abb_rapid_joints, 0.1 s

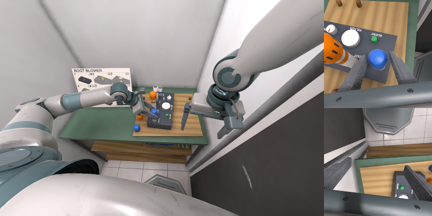R joints 158 -3 -146 140 154 -22 57, 353 -74 328, 0 0 -100, 0 100 0, 128. L joints 46 59 -60 131 -115 61 5, 507 173 157, 29 -50 -81, -87 -50 0, 56. Torso joints 788. Camera 128 22 707, 61 16 -78, 26 -97 0
T_ROB_R: MoveAbsJ [158.0,-3.1,-146.0,139.9,153.6,-22.1,57.5], vmax, fine, tool0;
T_ROB_R: g_MoveTo 128.0;
T_ROB_L: MoveAbsJ [45.8,58.8,-60.1,130.6,-115.5,61.2,5.2], vmax, fine, tool0;
T_ROB_L: g_MoveTo 56.4;
Set_torso [787.6];

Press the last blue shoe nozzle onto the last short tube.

T_ROB_R: MoveAbsJ [157.9,-3.2,-146.1,139.8,153.6,-22.0,57.5], vmax, fine, tool0;
T_ROB_L: MoveAbsJ [45.8,58.8,-60.1,130.5,-115.4,61.1,5.2], vmax, fine, tool0;
